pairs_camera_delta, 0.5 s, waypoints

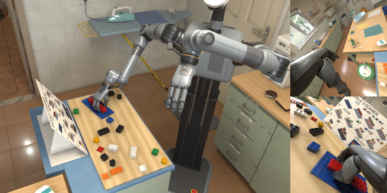R -271 71 1760, -6 81 58, -72 37 -59, 25, tips 16 23 123, 25 65 124, 6 65 122, -14 43 56. L 114 6 1057, -6 79 62, 35 -56 75, 96, tips 17 13 122, 29 -106 123, 6 -107 125, -18 -107 121. Camera 1191, 5 -79 -62

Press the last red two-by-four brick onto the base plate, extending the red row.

R: position x=-1 y=+4 z=+4 rotation rx=+0.2 ry=+0.6 rz=-0.6 grip=-15 thumb thumb_x=+5 thumb_y=+34 thumb_z=-11 index index_x=-1 index_y=-15 index_z=-4 middle middle_x=+0 middle_y=-13 middle_z=-4 ring ring_x=+0 ring_y=+0 ring_z=+0 | L: position x=-6 y=+2 z=-1 rotation rx=+0.1 ry=+0.2 rz=-0.2
